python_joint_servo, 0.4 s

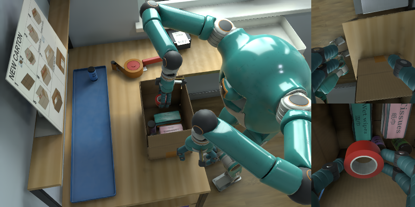R joints 118 64 -75 125 96 -90 14, 422 -123 206, 16 -6 -99, 29 96 -1, 49, tips 0 -34 145, 12 33 146, -12 33 146. L joints 117 76 -69 111 -71 99 36, 449 208 273, 1 1 -100, 88 -47 0, 72, tips 0 46 146, 12 -44 146, -12 -44 147. Torso joints 412. Base. Camera 726 508 1144, -23 -54 -81, -91 42 -2
right.servo_j([2.063, 1.119, -1.313, 2.180, 1.679, -1.573, 0.241])
right.gripper.move(0.049)
right.move_thumb(0.000, -0.034, 0.145)
right.move_index(0.012, 0.033, 0.146)
right.move_middle(-0.012, 0.033, 0.146)
left.servo_j([2.047, 1.329, -1.197, 1.940, -1.232, 1.733, 0.624])
left.gripper.move(0.072)
left.move_thumb(0.000, 0.046, 0.146)
left.move_index(0.012, -0.044, 0.146)
left.move_middle(-0.012, -0.044, 0.147)
torso.move(0.412)
base.move(0.000, 0.000, 0.000)

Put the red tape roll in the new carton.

right.servo_j([1.888, 1.066, -1.427, 2.207, 1.442, -1.449, 0.297])
right.gripper.move(0.034)
right.move_thumb(0.000, -0.026, 0.144)
right.move_index(0.012, 0.026, 0.145)
right.move_middle(-0.012, 0.025, 0.145)
left.servo_j([2.043, 1.328, -1.199, 1.940, -1.233, 1.731, 0.623])
left.gripper.move(0.073)
left.move_thumb(0.000, 0.046, 0.145)
torso.move(0.413)
